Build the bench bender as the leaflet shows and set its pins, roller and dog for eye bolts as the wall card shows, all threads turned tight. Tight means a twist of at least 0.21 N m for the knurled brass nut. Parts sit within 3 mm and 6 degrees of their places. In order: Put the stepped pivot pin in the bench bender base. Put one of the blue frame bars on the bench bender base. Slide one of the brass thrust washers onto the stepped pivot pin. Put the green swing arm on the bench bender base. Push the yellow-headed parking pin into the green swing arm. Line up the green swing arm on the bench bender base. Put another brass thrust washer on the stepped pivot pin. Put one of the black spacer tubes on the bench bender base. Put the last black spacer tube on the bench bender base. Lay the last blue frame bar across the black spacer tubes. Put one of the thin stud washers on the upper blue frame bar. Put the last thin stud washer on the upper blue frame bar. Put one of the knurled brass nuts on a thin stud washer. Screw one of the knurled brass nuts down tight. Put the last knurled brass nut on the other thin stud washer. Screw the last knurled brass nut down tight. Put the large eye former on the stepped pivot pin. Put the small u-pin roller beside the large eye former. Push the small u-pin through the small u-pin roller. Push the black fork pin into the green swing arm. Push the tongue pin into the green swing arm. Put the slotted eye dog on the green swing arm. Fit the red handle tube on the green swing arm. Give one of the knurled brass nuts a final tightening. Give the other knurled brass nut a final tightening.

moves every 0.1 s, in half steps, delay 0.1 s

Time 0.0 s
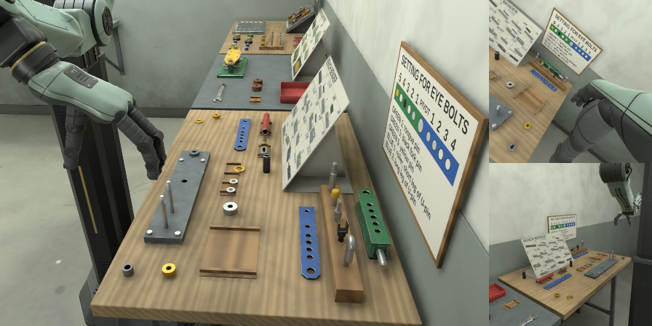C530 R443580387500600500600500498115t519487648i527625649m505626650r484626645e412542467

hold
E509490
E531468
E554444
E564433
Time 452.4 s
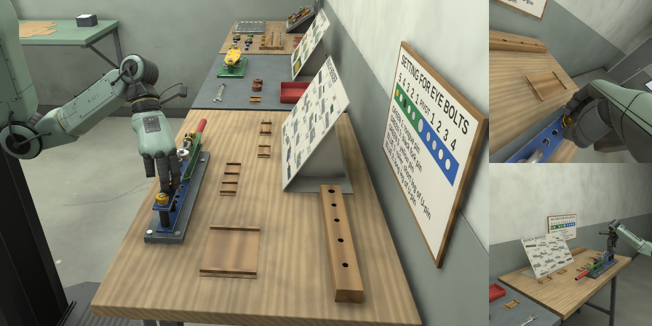C530 R449629450501600500532499405019t517536648i533574650m508575649r486552567e358611477

Ri500501500m500501500
hold
Rt501500500i500501500
Rt501500500i500501500m500501500
Rt501496500i500505500m500505500r500500501
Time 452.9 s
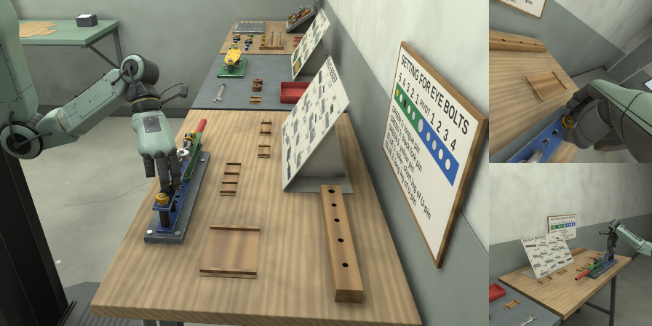C530 R449629450501600500531499405024t516534648i533577650m508577650r486552567e358611477

Rt503493500i499509499m500509500r500498505
Ri498507499m500510500r500499506
Rt502497500i498503500m501510500r500499506
Rm501509501r500499506
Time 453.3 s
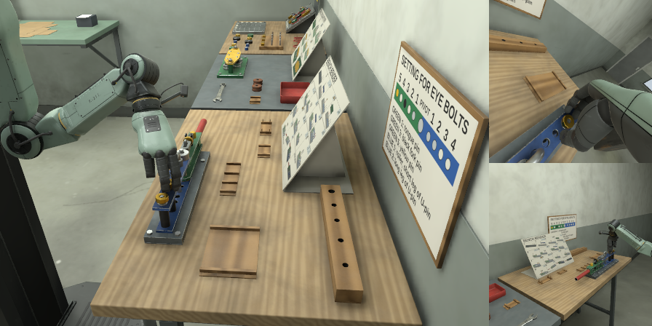C530 R449629451501600499531499405037t519527648i531585649m508583649r486550573e359611477

Rt500501500r500499505
Rr500498505
Rm500505502
hold
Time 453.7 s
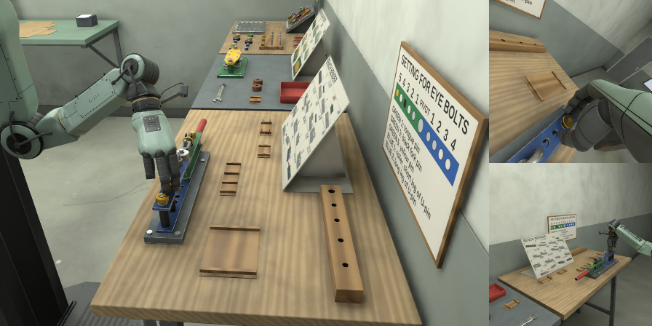C530 R449629451501600499531499405037t519528648i531584650m508585649r486549579e359611477

Rm500504502
hold
R501490497t500499501i500501500
R501466496501498502500m500503501
R499460492501490502500m500499500
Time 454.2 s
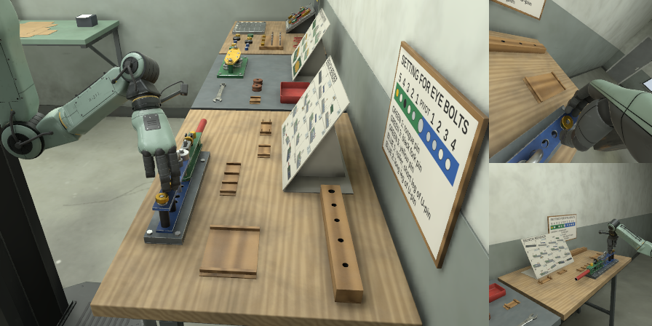C530 R449627450501600499531499405040t519528649i531584650m508589651r486548580e359611477

R497474484500476500500m500497499
R497486478500466500500m500497499
R496488476500464500500
R498490475500464500500m500499500
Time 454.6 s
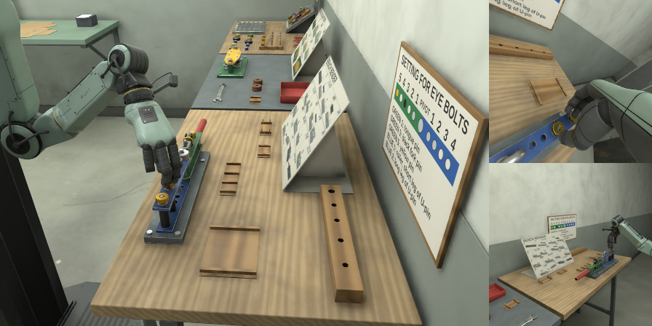C530 R448621446500600500552500415039t519527649i531585650m508586650r486548580e358611477

R498492475499464498500m500499500
R498490475499466498500
R497490478500466500500
R498490475500464500500
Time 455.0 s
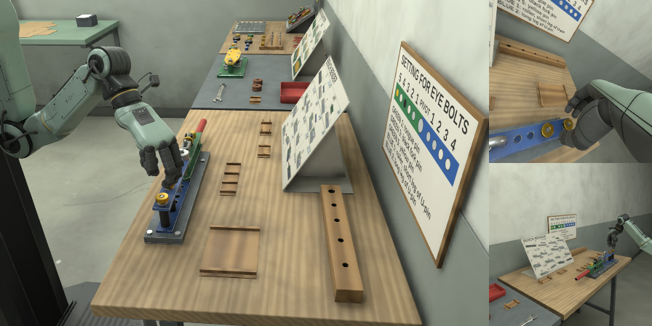C530 R448619441500600500573500432039t519527649i531585650m508585650r486548580e356611478

R498490475499466498500
R498498480500472500500
R499514485500478500500
R499524490500486500500
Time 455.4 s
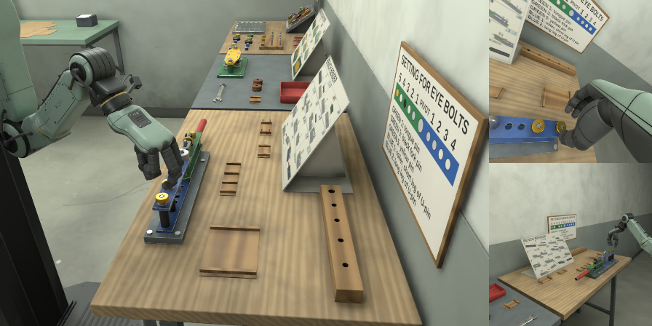C530 R448618436500600500586500449039t519527649i531585650m508585650r486548580e357611479

R499526496500494500500
R500518500
R500510500
hold
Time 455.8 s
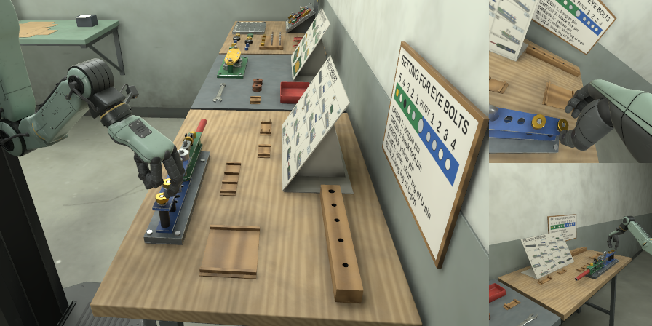C530 R448623435500600500588499453039t519527649i531585650m508585650r486548580e354611480

hold
hold
R499512503
R499526503
R498528501500498500500
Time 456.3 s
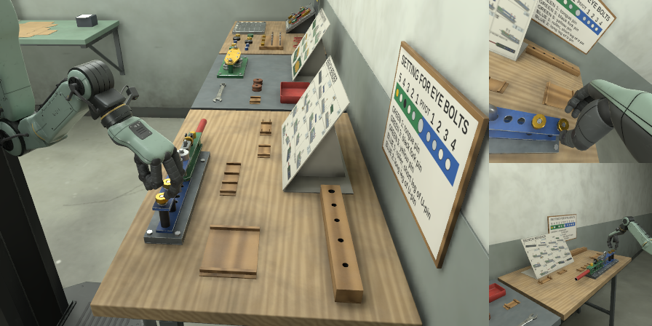C530 R448625436500600500588500453039t519527649i531585650m508585650r486548580e352611481

R498522501
R500512500
hold
hold
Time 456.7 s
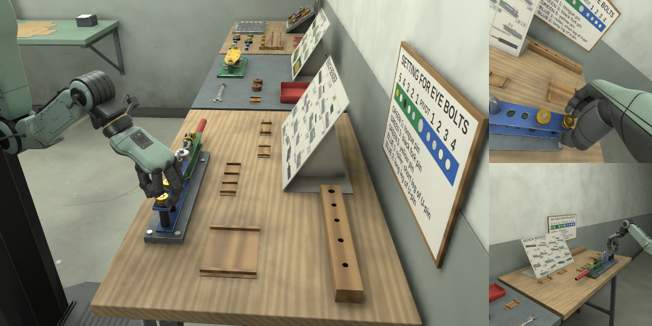C530 R447629436500600500589500454039t519527649i531585650m508585650r486548580e351611482

Rt501503500i500498500m500498500
Rt501507500i500495500m500495500
hold
Rt500506500i500495500m500495500
Rt500505500i500495500m500495500
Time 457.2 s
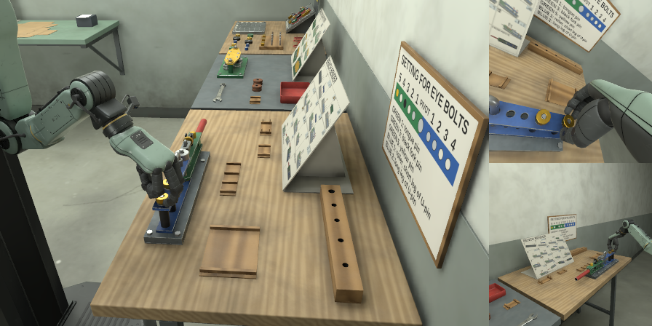C530 R447629436500600500589500454027t520534649i531580650m508580650r486548580e351611482

Rt499505500i500495500m500495500
Rt500502499i500499500m500499500
Rt501515495i499494498m499494497r500501498
Rt503529489i498487495m499487494r500500496
Rt504538483i497481493m499482491
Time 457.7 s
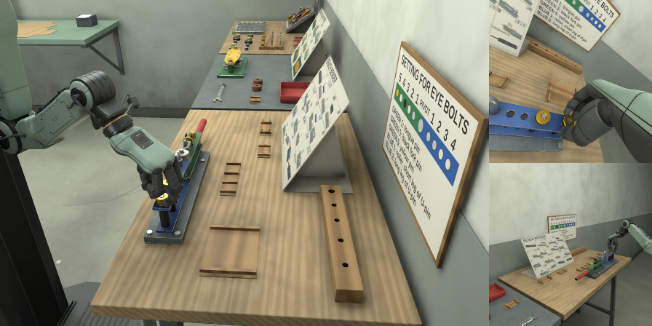C530 R447629436500600500589500454021t520537648i531577650m508578650r486549578e351611482

Rt504537484r500500496
Rr500500497
Rt504536485m499482493r500500497
Rr500501497
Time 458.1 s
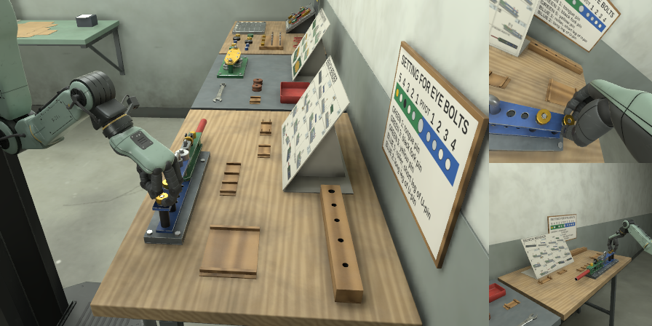C530 R447629436500600500589500454020t520538648i531577650m508577649r486548574e351611482

hold
R500498500501502502500r500501497
R500498500500512500500
R500498500500524500500r500501497
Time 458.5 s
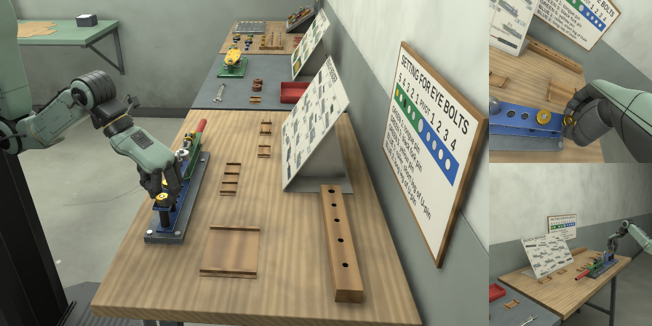C530 R447629436500600500587500450020t519538648i531576649m507577650r486550570e351611482

R499498498498528501500
R499498498498528501500
R499498498500530500500t507536485r500501499
R501498497500528500500
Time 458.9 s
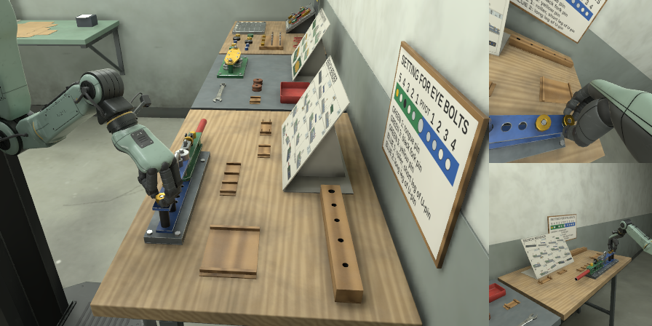C530 R448629436500600500574500433019t515539648i532576649m507577650r486551568e350611481

R499498498500520500500
R499498496500514500500t511536485m501482492
R499498496501510502500
R497498497501508502500
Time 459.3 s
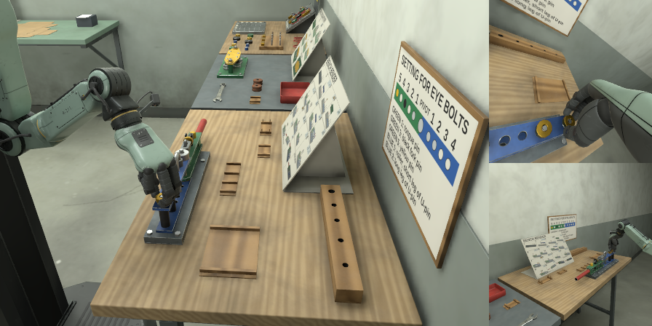C530 R448629436500600500567500425019t514538648i532575649m508578650r486551568e351611480

R497498497500510500500t513536485m499480491
R497498499500510500500
R497498499500508500500
R499500498501508502500
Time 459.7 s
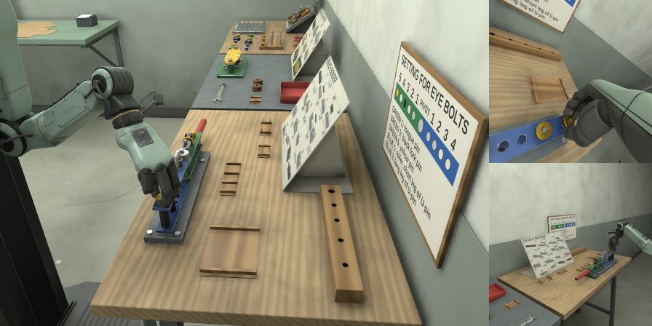C530 R448629436500600500562499421019t515538648i532575649m509578650r486551568e352611479

R499500498501510502500t514537484i496483494
R499498498500510500500
R500498500500508500500
R500498500500508500500t515537484i496482493
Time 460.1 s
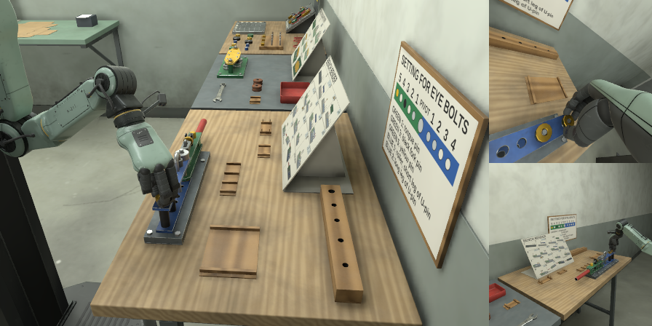C530 R448629436500600500557500418019t515538648i532576649m509577650r486551568e353611479

R500498500500510500500
R500500500500510500500
R500500500500510500500t517537484
R499498498501510502500
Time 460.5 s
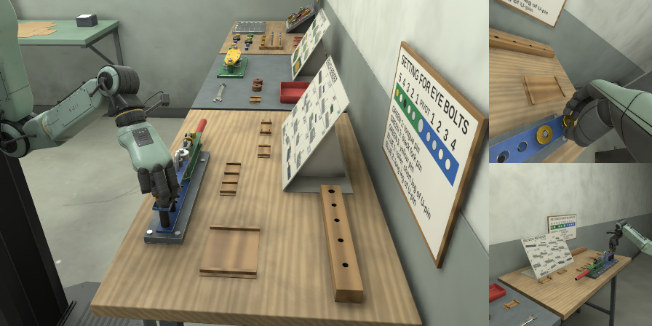C530 R448629436500600499552499414019t515538648i532575649m509577650r486551568e354611479

R500498500501510502500
R500500500500508500500
R500500500500506500500
Rt517537483i495481493
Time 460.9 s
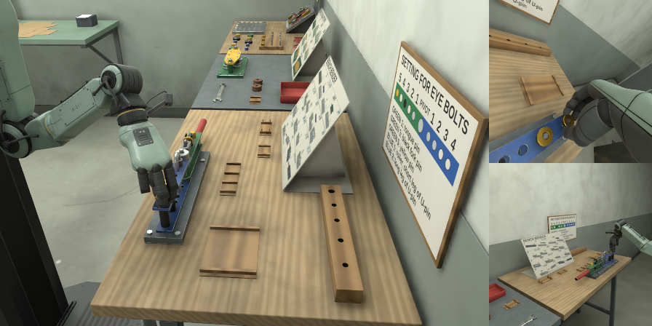C530 R448629436500600500548500412019t517538648i533576649m509577650r486551568e355611478

hold
hold
Rt500519494i498490497m499490496
Rt484487505i502503501m501501501
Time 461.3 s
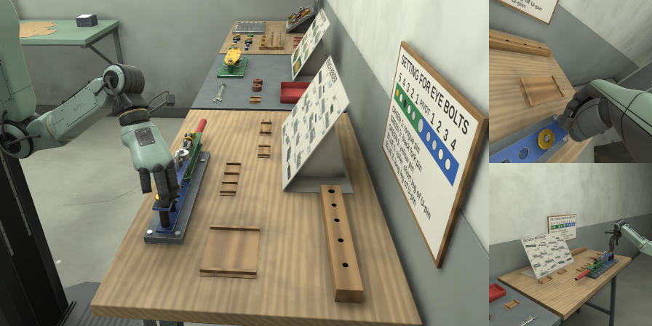C530 R449629435500600499547499412000t537561639i530572648m508575649r486551568e355611478

Rt484474510m501504501
Rt484475509i502506501m501504501
Rt485478507i501503500m500502500
Rt484481506i500503500m500501500
